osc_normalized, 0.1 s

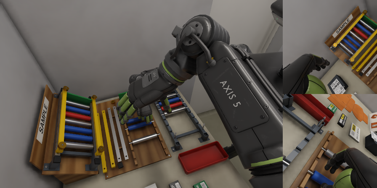R 454 -183 76, 3 -10 -99, -26 96 -11, 29, tips 15 25 125, 24 68 126, 6 69 126, -10 40 66, -22 39 60. L 456 90 459, 0 0 -100, -100 0 0, 96, tips 15 12 123, 21 -106 124, 4 -106 125, -13 -107 122, -28 -104 102. Base. Camera 456 355 782, 2 -72 -70, -100 3 -6

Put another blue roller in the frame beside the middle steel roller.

[0.083, 0.025, -0.044, 0.003, 0.014, 0.000, 0.40, 0.000, 0.000, 0.000, 0.000, 0.000, 0.000, 0.000, 0.000, 0.000, 0.000, 0.000, 0.000, 0.000, 0.000, 0.000, 0.001, 0.003, 0.000, 0.000, 0.000, 0.000, -1.00, 0.000, 0.000, 0.000, 0.000, 0.000, 0.000, 0.000, 0.000, 0.000, 0.000, 0.000, 0.000, 0.000, 0.000, 0.000, 0.000, 0.000, 0.000]
